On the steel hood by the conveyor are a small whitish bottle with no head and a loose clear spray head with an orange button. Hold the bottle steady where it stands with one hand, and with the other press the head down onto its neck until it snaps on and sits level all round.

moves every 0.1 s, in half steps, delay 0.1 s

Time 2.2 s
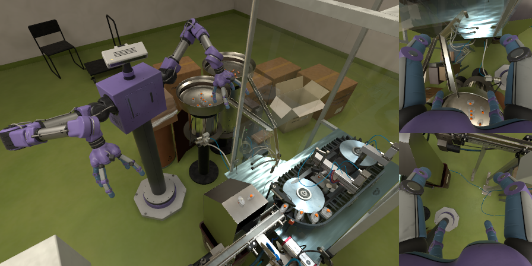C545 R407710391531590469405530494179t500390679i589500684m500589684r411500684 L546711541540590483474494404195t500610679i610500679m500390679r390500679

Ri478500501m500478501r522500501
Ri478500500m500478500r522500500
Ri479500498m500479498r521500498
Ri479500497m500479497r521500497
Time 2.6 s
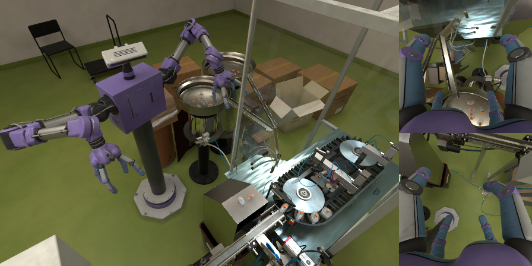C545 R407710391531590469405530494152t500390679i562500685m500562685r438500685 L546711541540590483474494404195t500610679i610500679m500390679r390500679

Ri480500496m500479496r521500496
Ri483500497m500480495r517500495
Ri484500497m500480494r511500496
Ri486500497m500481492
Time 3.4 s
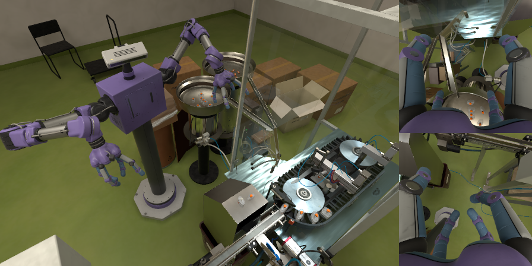C545 R407710391531590469405530494104t500390679i528500679m500514669r465500679 L546711541540590483474494404178t500594685i603499682m500397682r397500682

Rm500485488 Lt500390471i436496505m499564505r564497505
Rm500486487 Lt500425469i456497502m499544502r544498502
Rm500487486 Lt500465478
Rm500487486 Lt500492494i493500499m500507499r507500499
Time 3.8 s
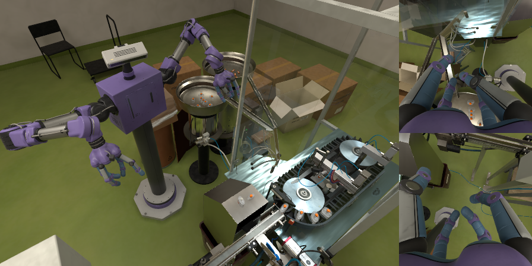C545 R407710391531590469405530494085t500390679i527500679m500495654r465500679 L546711541540590483474494404000t500476664i542495691m499458691r458496691

Rm500489485 Lt500503503i492501495m500507495r507501495
Rm500490485 Lt500508506i490503480m501510479r510502480
Rm500491484 Lt500521514i495504457m501510458r505503457
Rm500492484 Lt500518512i504504450m501497450r497503450
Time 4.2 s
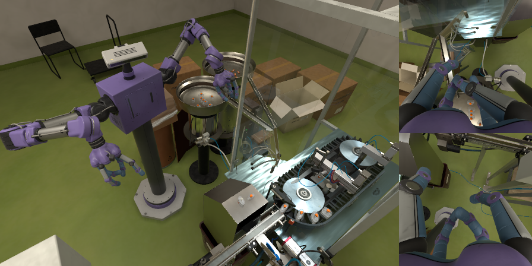C545 R407710391531590469405530494072t500390679i527500679m500481636r465500679 L546711541540590483474494404000t500477664i526497678m499470679r474498678

Rm500493485 Lt500516510i508503467m501500462r492502467
Rm500496488 Lt500510506i507501483m500499477r492501484
Rm500499490 Lt500507504i505500494m500495494r495500494
Lm500497497
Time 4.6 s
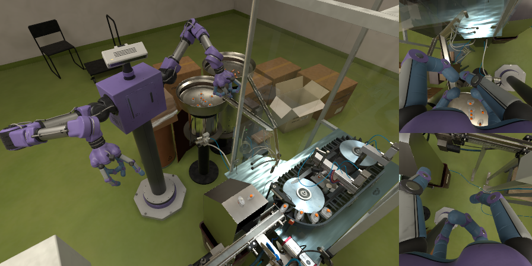C545 R407710391531590469405530494064t500390679i527500679m500474618r465500679 L546711541540590483474494404007t500495676i532500634m500469634r468500634

Rt500508501 Lm500497499
Rt500531506
Rt500539506 Lt500501500
Rt500531505
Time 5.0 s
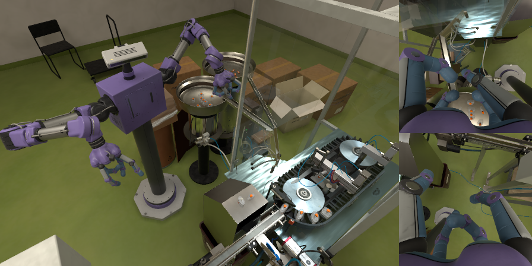C545 R407710391531590469405530494044t500410683i527500679m500474614r465500679 L546711541540590483474494404014t500499679i534500632m500466632r466500632

Rt500539497
Rt500540492
Rt500537490
Rt500529491
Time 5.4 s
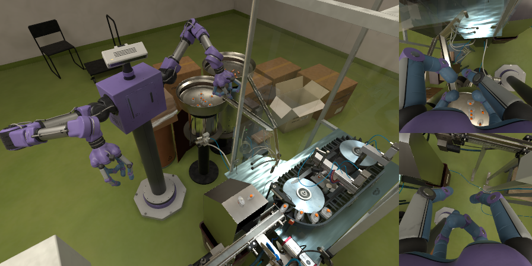C545 R407710391531590469405530494000t500461680i527500679m500474614r465500679 L546711541540590483474494404015t500500679i534500632m500466632r466500632

Rt500524491
Rt500523490
Rt500522489
Rt500521488
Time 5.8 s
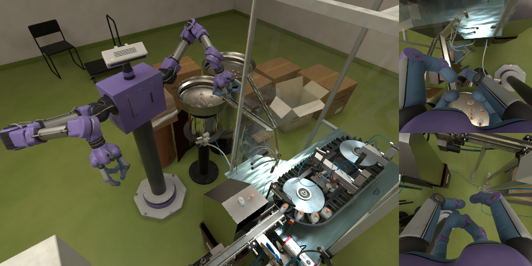C545 R407710391531590469405530494000t500493668i527500679m500474614r465500679 L546711541540590483474494404015t500500679i534500632m500466632r466500632

Rt500520487
Rt500519485
R506502498502500496500t500518483 L498492494496498502500
R515504491507500491500t500516483 L495480484490496505500
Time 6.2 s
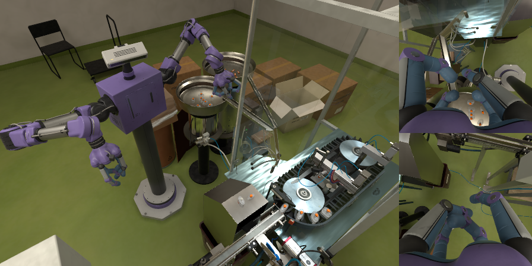C545 R407710391531590469405531494000t500512658i527500679m500476614r465500679 L546711541540590483474493404015t500500679i534500632m500466632r466500632

R525506482513502485500t500513483 L492470473483492509500
R534504475516504481500 L491464463475490516500
R545504466520504474500t500509487 L494458452468488527500
R552504453523504468500t500509487 L495454440461488535500
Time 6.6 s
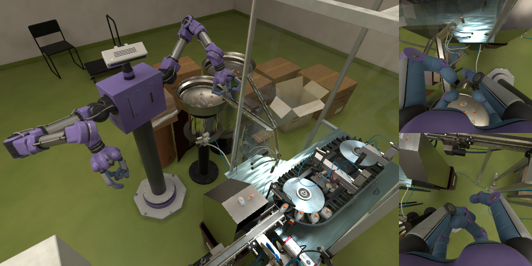C545 R414711387541588477409542499000t500519650i527500679m500478614r465500679 L544704535533590473481478404015t500500679i534500632m500466632r466500632

R558506447525504464500 L496450432457488540500
R560506445527504462500 L496446430458488544500
R556506445527504462500t500509489 L494442426456488544500
R556508447527504462500 L496436424456486544500
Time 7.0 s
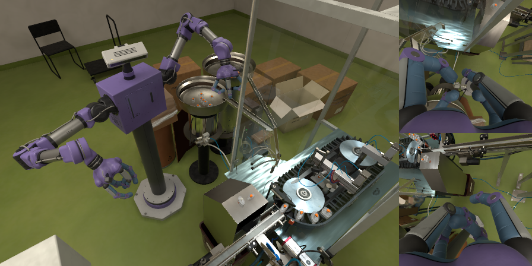C545 R426712376563577492423563512000t500519648i527500679m500478613r465500679 L542693520510586450501449414015t500500679i534500632m500466632r466500632

R554510451527504462500t500509490 L494428424454486544500
R552512453527504460500t500509490 L487422423453484542500
R548514456527504460500 L482416425455480540500
R549514460527506462500 L478412430455476540500
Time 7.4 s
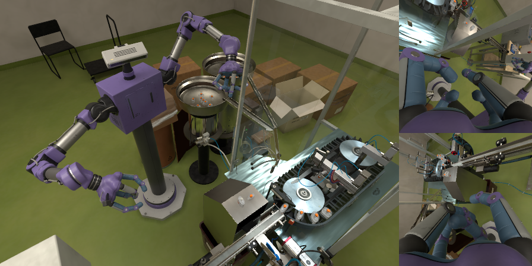C545 R437714367582557504444578528000t500518651i527500679m500477613r465500679 L539677503494567426529430435015t500500679i534500632m500466632r466500632

R547516464527506462500t500510488 L475412438457472540500
R546518470525506460500 L472418450461468539500
R544520472525508460500t500510488 L471424466465464537500
R544524472527510462500 L476432480467460535500
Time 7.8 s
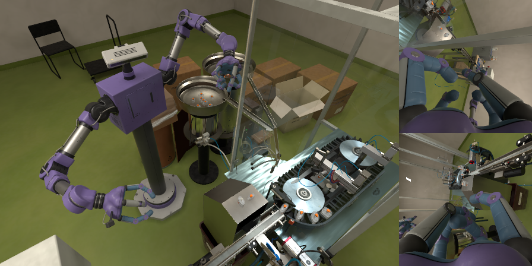C545 R447717359595531510468583545000t500519650i527500679m500478614r465500679 L534658490497543410560429464015t500500679i534500632m500466632r466500632

R544524474527512462500 L484440497465458533500
R542526476527514462500t500509489 L489446511464456531500
R542528478525516464500t500509489 L496450520462460529500
R544530480525516466500 L502450526460464525500
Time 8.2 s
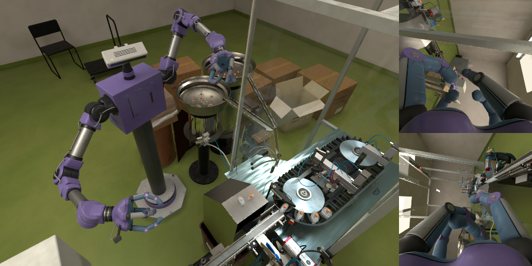C545 R457721354600502505496577563000t500519651i527500679m500477613r465500679 L532645490519523404582442502015t500500679i534500632m500466632r466500632

R545532484525518468500 L507454532460468523500
R541530486524518472500 L509458533460472521500
R539528487522518474500 L509460533460476519500
R545530486524522474500t500509488 L513460535454480520500
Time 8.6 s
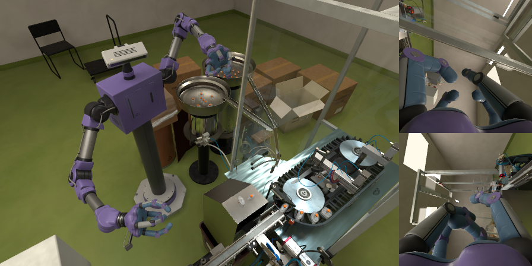C545 R465726349598480491520563575000t500519650i527500679m500477613r465500679 L534635496538500407586463535015t500500679i534500632m500466632r466500632

R551534488528524474500 L513458539450482522500
R555532489530526475500 L519470540450486524500
R555528489528526478500t500509489 L523480538452488526500
R552522494525524482500t500509490 L527496530458490528500
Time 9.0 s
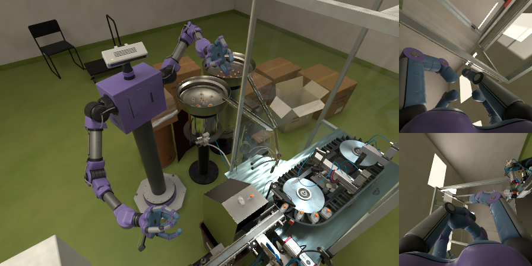C545 R476733346589466469543542580000t500519649i527500679m500477613r465500679 L537627504550477417585494553015t500500679i534500632m500466632r466500632

R546516496523522486500 L526506524466494527500
R542512496521520488500 L524512520472496524500
R546510498521518490500 L528520518474496528500
R544508498521518492500 L525528510480498530500
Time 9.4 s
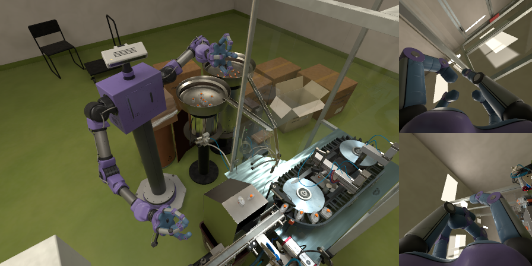C545 R486736344579464451559524577000t500519651i527500679m500477613r465500679 L544628510559469426581524554015t500500679i534500632m500466632r466500632

R540504499521518492500t500509488 L521530506482498530500
R550506500524518494500 L526538504483500536500
R562504501532520493500 L524548498486506545500
R570498502538522493500 L517552491486510553500
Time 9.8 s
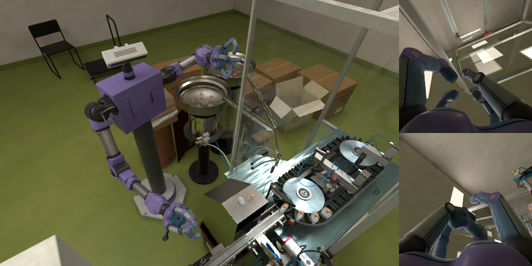C545 R495737343570470435569507572000t500519649i527500679m500477613r465500679 L549635511566475429571550549015t500500679i534500632m500466632r466500632

R575494506538520497500t500509490 L509546487488512553500
R571490506536518499500 L497536484492514549500
R569484510540516501500 L483522485492516551500
R574484516544514502500 L473514486493520559500
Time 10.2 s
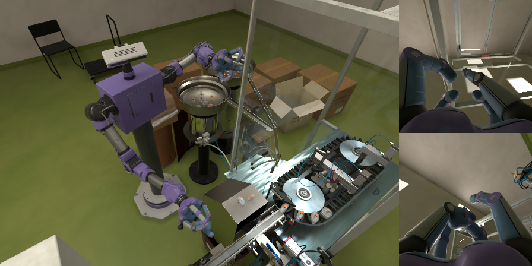C545 R510737343559487420579486560000t500518651i527500679m500477613r465500679 L549645508565494424552576538015t500500679i534500632m500466632r466500632

R576482522547510504500 L463500491491522559500
R572480526549508504500t500509488 L453486496491522557500
R565480529549506506500 L448478502493520557500
R559484531549502508500 L442472507493518557500
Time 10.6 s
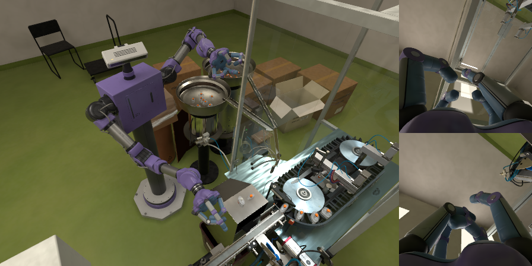C545 R525734348553516417583469547000t500519649i527500679m500477613r465500679 L541645506552514416519594528015t500500679i534500632m500466632r466500632

R553490532547500508500 L444478505493514559500
R549492534547498508500t500509490 L446484497493508561500
R541496535547496508500 L452500478495502561500
R533498535545494506500 L460518457495498557500
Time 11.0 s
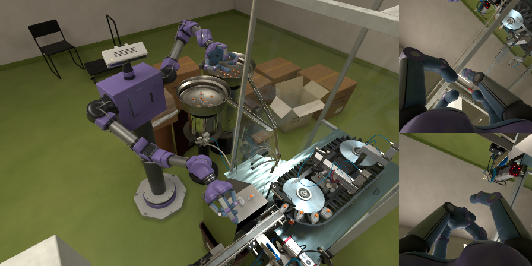C545 R537733355552545427584459535000t500519651i527500679m500477613r465500679 L532643507539528412487596524015t500500679i534500632m500466632r466500632

R527506536545494506500 L468540434494496553500
R523508536543492504500 L471564416494496547500
R521508540543492504500t500509488 L474576412497496538500
R524514550544492502500 L472580410503500536500
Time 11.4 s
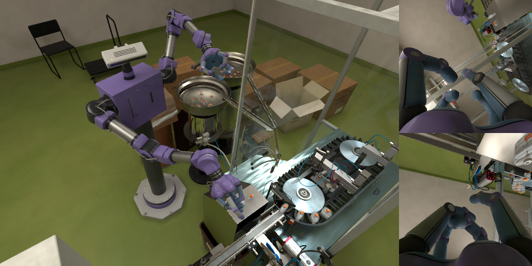C545 R542735363553566447584452525000t500519650i527500679m500477613r465500679 L525655495532532411456588516015t500500679i534500632m500466632r466500632

R525516558546492500500 L463584401511500539500
R526524564548490500500 L457588393519500540500
R528526572546490498500t500509490 L454588387525498540500
R528528572538490495500 L440598381528500548500
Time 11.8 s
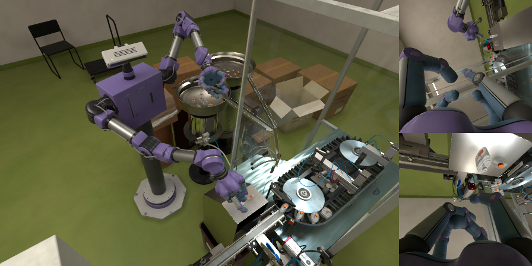C545 R548739378555579475583446513000t500519650i527500679m500477612r465500679 L521672488525528407440580507015t500500679i534500632m500466632r466500632

R532530566530490495500 L419630372531504560500
R531530560522492494500 L397664370534508569500
R526522552516494495500 L385678375536506573500
R522520542510496495500t500509489 L392674387540502571500
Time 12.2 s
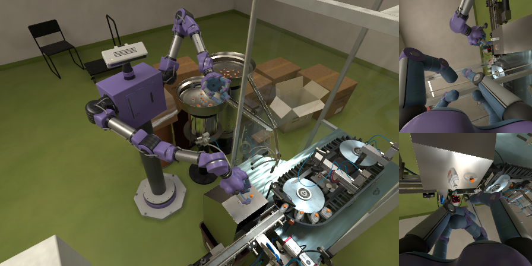C545 R555745392559580494581441506000t500519650i527500679m500477613r465500679 L521679481519527406430571506015t500500679i534500632m500466632r466500632

R521516530506496496500t500509488 L420636404543492553500
R514512525504496498500t500509489 L461570419542480527500
R509504517502498498500 L484524425541476507500
R503502508t500509490
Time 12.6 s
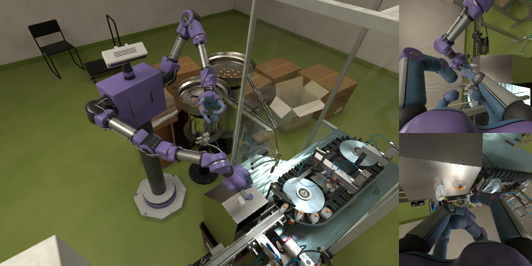C545 R559748399561579499579439506000t500519650i527500679m500477613r465500679 L511702476498533406412545518015t500500679i534500632m500466632r466500632

L483512423
hold
hold
R500500500 L500500500500500500500
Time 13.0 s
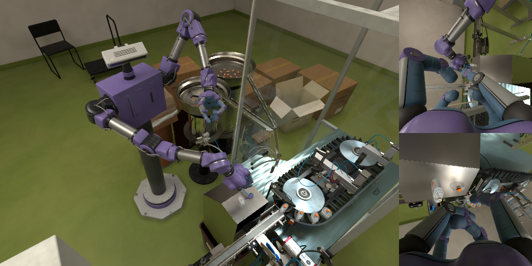C545 R559748399562579499579439506000t500519650i527500679m500477613r465500679 L511702476498534406413545518015t500500679i534500632m500466632r466500632

Rt500509489
Rt500509488
hold
Rt500509489
Rt500506494m500498499
R508508501
R518518502500502502500t500506494
R520534504502504502500t500506494m500498499
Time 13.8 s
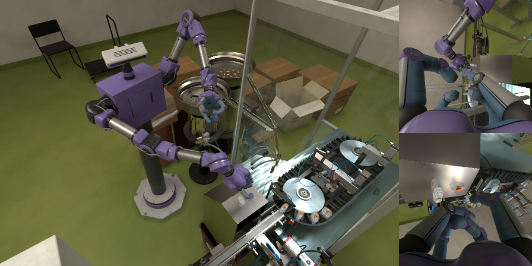C545 R560749399561579499579439506000t500518652i527500679m500477612r465500679 L511702476498534406412545518015t500500679i534500632m500466632r466500632

R518546504502504502500
R512554501502504502500
R508554499
R502548500
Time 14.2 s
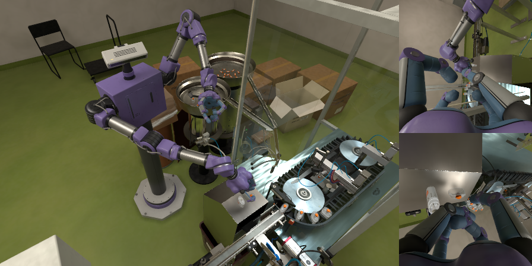C545 R563759400560580498580440503000t500518652i527500679m500477612r465500679 L511702476498534406412545518015t500500679i534500632m500466632r466500632

R500540500
R500528500
R500518500m500498499
R500510500t500506494
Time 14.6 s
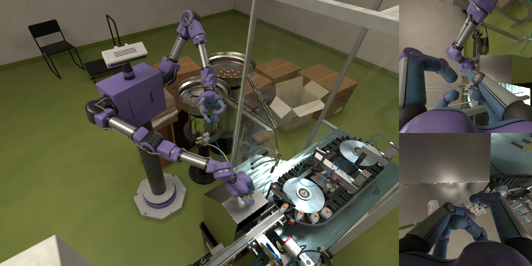C545 R564766400560580498580440503000t500518652i527500679m500477612r465500679 L511702476498534406412545518015t500500679i534500632m500466632r466500632

Rt500506494
hold
R500500500t500506494
hold
Ri498500500r502500500
hold
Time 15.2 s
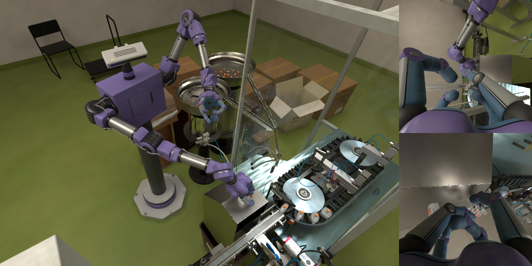C545 R564767400560580498580440503000t500519653i526500679m500478612r466500679 L511702476498534406412545518015t500500679i534500632m500466632r466500632

Ri498500500r502500500
Ri498500500r502500500
Rt500506494i498500500m500498499r502500500
Rt500506494i498500500r502500500
Ri498500500r502500500
Rt500506494i498500500r502500500
Rt500506494i498500500r502500500
Ri498500500r502500500
Ri498500500r502500500
Ri498500500r502500500
Ri498500500r502500500
Rt500506494i498500500r502500500
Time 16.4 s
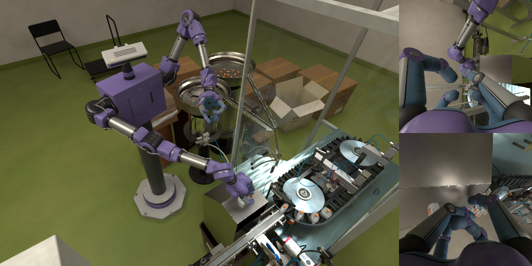C545 R564767400560580498580440503000t500519654i520500679m500478611r472500679 L511702476498534406412545518015t500500679i534500632m500466632r466500632

Ri498500500r502500500
Rt500505495i498500500r502500500
Ri498500500r502500500
Ri498500500m500498499r502500500
